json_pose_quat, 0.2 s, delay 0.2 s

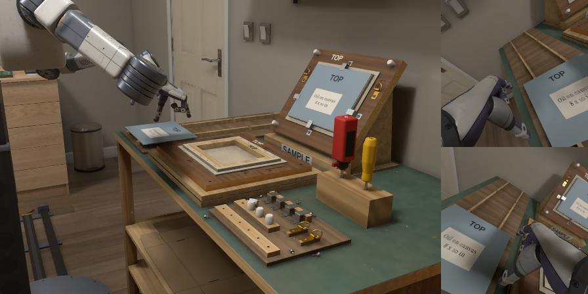R 456 -114 116, 1 18 -98, 100 -2 0, 71, tips 15 -12 123, 15 105 124, 7 43 75, -10 40 66, -21 39 60. L 459 171 117, 0 -16 -99, -100 1 0, 71, tips 15 12 123, 15 -104 124, 7 -43 75, -10 -40 66, -22 -39 60. Base. Camera -103 -1547 493, 44 85 -30, 89 -46 0
{"right": {"position": [0.456, -0.114, 0.116], "rotation": [0.061, -0.711, -0.697, -0.064], "gripper": 0.071, "thumb": [0.015, -0.012, 0.123], "index": [0.015, 0.105, 0.124], "middle": [0.007, 0.043, 0.075], "ring": [-0.010, 0.040, 0.066], "little": [-0.021, 0.039, 0.060]}, "left": {"position": [0.459, 0.171, 0.117], "rotation": [0.059, 0.702, -0.708, 0.057], "gripper": 0.071, "thumb": [0.015, 0.012, 0.123], "index": [0.015, -0.104, 0.124], "middle": [0.007, -0.043, 0.075], "ring": [-0.010, -0.040, 0.066], "little": [-0.022, -0.039, 0.060]}, "base": [0.000, 0.000, 0.000]}

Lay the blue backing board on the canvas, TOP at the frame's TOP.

{"right": {"position": [0.452, -0.120, 0.069], "rotation": [0.061, -0.714, -0.694, -0.063], "index": [0.015, 0.106, 0.124], "middle": [0.007, 0.043, 0.074], "little": [-0.021, 0.039, 0.059]}, "left": {"position": [0.459, 0.164, 0.070], "rotation": [0.061, 0.697, -0.712, 0.059], "index": [0.015, -0.106, 0.124], "middle": [0.007, -0.043, 0.074], "little": [-0.021, -0.039, 0.060]}}
